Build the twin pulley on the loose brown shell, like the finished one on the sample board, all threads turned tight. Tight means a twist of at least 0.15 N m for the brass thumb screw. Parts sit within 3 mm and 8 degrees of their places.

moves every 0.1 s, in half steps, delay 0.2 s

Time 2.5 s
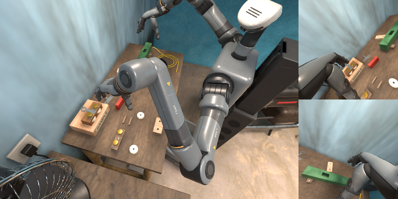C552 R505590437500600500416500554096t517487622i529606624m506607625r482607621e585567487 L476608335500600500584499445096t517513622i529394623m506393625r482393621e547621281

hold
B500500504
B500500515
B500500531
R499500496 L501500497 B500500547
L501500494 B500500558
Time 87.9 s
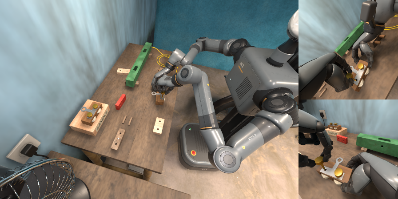C552 R528661404510582443401514504044t516517623i526577624m506577625r487542557e609634497 L531647385500600500583500444015t517468623i525437624m506436624r487458556e579634292

L498506501
L497506499
Rt504524495m500486496r500501499 L497506499
L498508501
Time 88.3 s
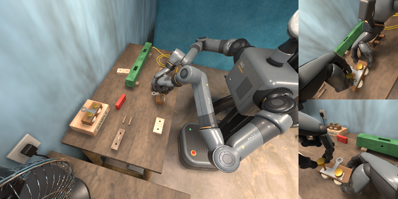C552 R528661404510582443401514504044t516517623i526577624m506577625r487542557e609634497 L531648385500600500583500444015t517468623i525437624m506436624r487458556e579634292

L498510501
L500510500
L500510500
L500510500
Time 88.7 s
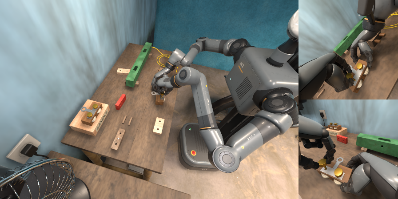C552 R528661404510582443401514504044t517517623i526577624m506577625r486543556e609634497 L531651385500600500583500444015t517468623i525437624m506436624r487458556e580635292

L500510500
L502510499
L502512499
L500510500
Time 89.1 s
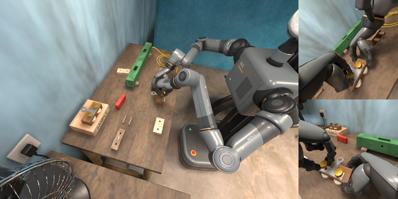C552 R528661404510582443401514504044t517517623i526577624m506577625r486543556e610634497 L531653385500600500583500444015t517468623i525437624m506436624r487458556e581636291

L500510500
L500510500
L500510500
L503508501
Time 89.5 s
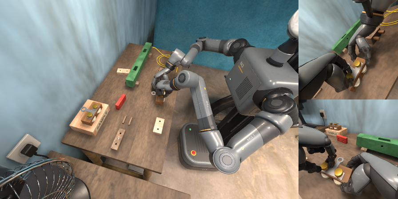C552 R528661404510582443401514504044t517517623i526577624m506577625r486543556e610634497 L531655385499600500583500444015t517468623i525438624m506437624r487458556e581637291

R500500500t502524495 L500500500
hold
hold
hold
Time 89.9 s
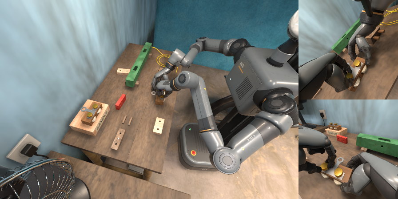C552 R528661404510582443401514504044t517517623i526577624m506577625r486543556e610634497 L531655385499600500583500444015t517468623i525438624m506437624r487458556e581637291

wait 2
Lt502483494i499509497m500509496r500499500
Lt501493498i500504499m500504499
Lt500501500i500499500m500499500r500501500
Lt500501500r500501500
Lt500501500i500498500m500498500
Lt500502500i500498500m500498500
Lt500504500i500495500m500495500r500500501
Lt500508500i501493500m500493500r500501505
Lt500506500m500495500r500502506
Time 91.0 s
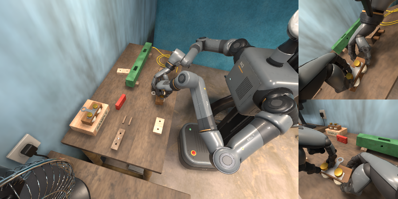C552 R528661404510582443401514504044t517517623i526577624m506577625r486543556e610634497 L531655385500600500583500444022t517472623i525434624m506433624r487458556e581637291

Lr500502506
Lr500500506
L501502502
L501504502
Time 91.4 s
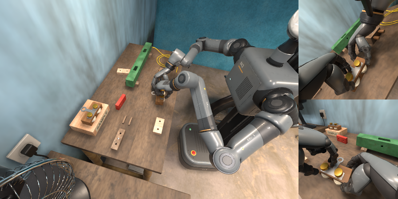C552 R528661404510582443401514504044t517517623i526577624m506577625r486543556e610634497 L531655385500600500583500444033t517478623i526428624m506428624r487460563e581637291

L500506500r500500501
L500508500
L500508500
L500506500
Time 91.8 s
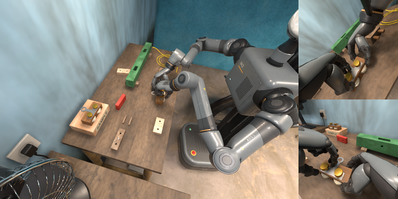C552 R528661404510582443401514504044t517517623i526577624m506577625r486543556e610634497 L531657385499600500583500444033t517478623i526428624m506428624r487460566e582638291

L500506500
L500500500
hold
Li500499501
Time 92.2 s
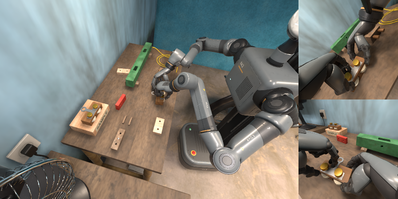C552 R528661404509582443401514504044t517517623i526577624m506577625r486543556e610634497 L531657385499600500583500444033t517478623i526428624m506428624r487460566e582638291

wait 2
Li500499500
Rt501524495 L500500500499500498500
L499496498501500497500
L499492498i500499500
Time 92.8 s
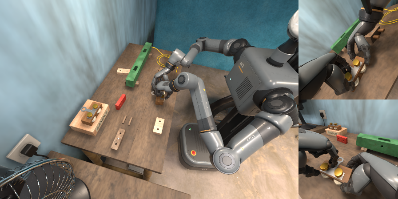C552 R528661404510582443401514504044t517517623i526577624m506577625r486543556e610634497 L531657385500600500583500444033t517478623i526428625m506428624r487460566e582638291

hold
hold
Li500502500
Lt500495501i499508500m500506501
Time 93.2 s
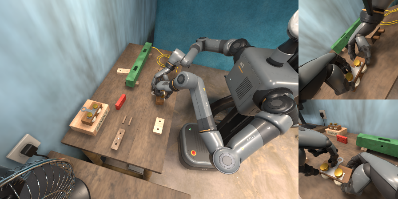C552 R528661404509582443401514504044t516517623i526577624m506577625r486543556e610634497 L531656385501600500583499444034t517478623i526427625m506428624r487460566e582638291

Lt500489501i499513500m500511501
Lt500489500i499509500m500512500
Lt500495500i499507500m500506500
Lt501497499i500503499m500501499
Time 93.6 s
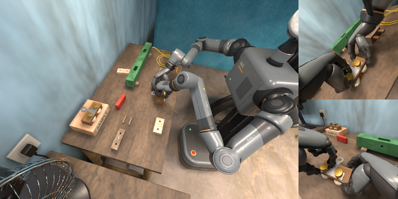C552 R528661404509582443401514504044t516517623i526577624m506577625r486543556e610634497 L531656385501600500583499444018t516471624i525437625m506437625r487460566e582638291

Lt501492497i500506498m500503498r500500498
Lt502486496i499508497m500505497r500500497
Rt503524495i500490499 Lt502485495m500506497
Lt502485496i499509497m500506498r500500497
Lm500506498r500500497
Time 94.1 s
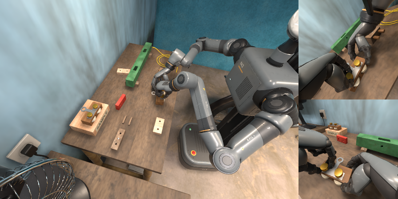C552 R528661404510582443401514504044t516517623i526577624m506577625r486543556e610634497 L530656385501600500583499444015t516470623i525438625m506438624r487460564e582638291

Lt502485496
Lr500500497
L502498499500502500500t502484495i499510497m500507497
L502498499500532500500r500499497
L502498499499572498500
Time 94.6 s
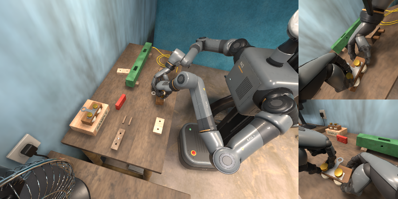C552 R528661404510582443401514504044t516517623i526577625m506577625r486543556e610634497 L531656385501600500582499443015t516470623i525438625m506438624r487460560e582638291

L501498497500596500500
L499498498502604499500t501486496i499509497m500506498r500499499
L499498498502606499500t501494499i500504499m500503499
L500498500502602499500t500501500i500499500m500499500r500500501
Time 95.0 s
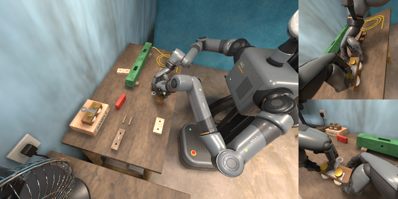C552 R529661404510582443401514504044t516517623i526577625m506577625r486543556e610634497 L531656385501600499533499405015t517470623i525438625m506438624r487458558e581633288

L501496502500540500500t500501500r500501501
L501498502500454500500t500501500i500498500m500498500
L502500499500404500500t500501500i500498500m500498500e530516466
L502500499500390500500t500503500i500496500m500496500
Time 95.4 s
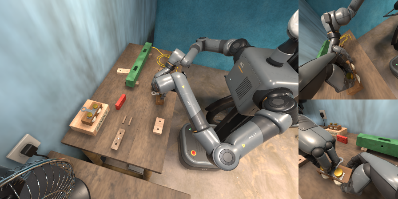C552 R528661404510582443401514504044t516517623i526576625m506577625r486543556e610634497 L530656385501600499499499400019t517472624i525436625m506437625r487459558e579631290

L499500503500386500500
L499500503501386502500t500498500i500503500m500501500r500501505
L499500503501388502500t500494500i499507499m500505500r500501508
L498500501498390501500i499507499
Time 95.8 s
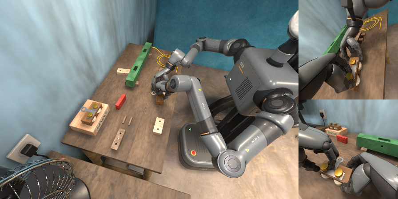C552 R528661404510582443401514504044t516517623i526577625m506577625r486543556e610634497 L531656385502600500572499430025t517475624i525433625m506433625r487459558e581635289

Rt504524495i499489498 L498498501498452501500t500497500i500502500m500506500
L501500502498542501500t501495499i500503499m500502499
L502500496500596500500t502489497i500506498m500504498r500500498
L502500496500612500500t502484495i499508497m500505497r500500497
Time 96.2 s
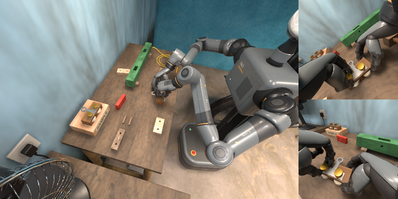C552 R528661405510582443401514504044t517517623i526576625m506577625r486543556e610634497 L530656385501600499593499463018t517472624i525437625m506438625r487460566e579637294

L502500499500612500500t501484495i499509497m500507497
L501498502502612499500t501486496m500506497r500500498
L500498500502612499500t500494499i500504499m500503499r500500499
L500498500502610499500t500501500i500499500m500499500r500500501
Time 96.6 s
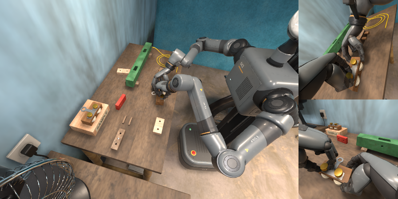C552 R529661404510582443401514503044t517517623i526576625m506577625r486543556e610634497 L531656385501600499546498411015t517470623i525437625m506438625r487460563e581631288

L501496502503548501500t500501500r500500502
L501498502502458499500t500502500i500498500m500498500
L502500499500402500500t500501500i500497500m500497500e532514462
L503500501498388501500t500503500i500496500m500496500
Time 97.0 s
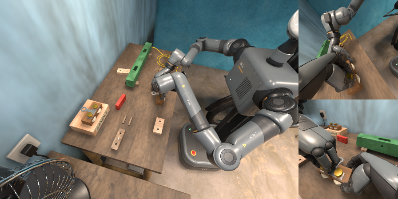C552 R528661404510582443401514503043t517517624i526576625m506576624r486543556e610634497 L530656385501600500499500400019t517472624i525437625m506437625r487460564e578629290

L501500502500388500500t500502500m500497500
L499500503501388502500t500497500i500502500m500501500r500500502
L499500503499386503500t500493500i499505500m500505500
L499500503499390503500
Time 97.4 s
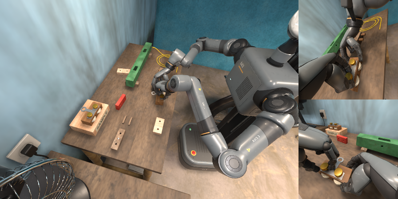C552 R528661404510582443401514504044t517517624i526576625m506576624r486543556e610634497 L531656385502600500571498430025t517474624i525433625m506433625r487460565e581633288

L499498503499454503500t500494500m500501500
L500500500498542501500t501495498i500502499m500503498
L502500496500596500500t502489496i500505498m500505497r500500498
Rt501524495 L502500496500610500500t502484494i499508497m500508496r500500497
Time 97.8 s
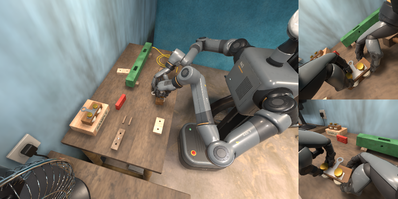C552 R528661405510582443401514504044t517517624i526576625m506576624r486543556e610634497 L530656386501600499593499463017t517470624i525436625m506435625r487460567e579635293

L502498499500612500500t501485495m500508497
L500496500502614499500t500487496i499507498m500507498r500500498
L500496500503614501500t500494498i500503499m500503499r500500499
L500496500503610501500t500501500i500499500m500499500r500500501
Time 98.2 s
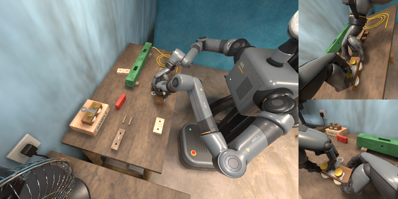C552 R528661404510582443401514504043t517517623i526576625m506576625r486543556e610634497 L531656385501600498546498411015t518468623i525437624m506436624r487460564e581629287

L501496502502546499500t500501500i500498500r500500502
L499498503502456499500t500501500i500498500m500498500
L501500502500404500500t500501500i500497500m500497500e529510464
L503500501500390500500t500501500
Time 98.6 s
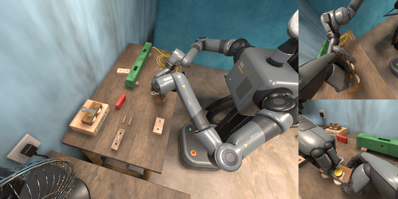C552 R528661405510582443401514504043t516517623i526576625m506577625r486543556e610634497 L530656385501600500509499400020t517471624i525435624m506435624r487460565e578627289

L501500502500388500500i500498500m500499500
L499500503500388500500t499499500i500500501m500501500r500500502
L499500503501386502500t499495500i500504500m500505500
L499500503499390503500
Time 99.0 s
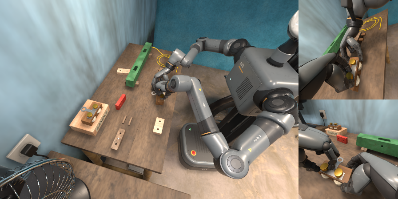C552 R528661404510582443401514504043t516517623i526576625m506577625r486543556e610634497 L531656385502600500578498438023t517472624i525433625m506433624r487460565e581631287

L499500503499454503500t501500500i499506500m500505500
L498500501498542501500t501498500i500501500m500501500
L501500497497596499500t502491497i500502499m500502498r500500498
L502500496500610500500t501484495i500504498m500504498r500500497
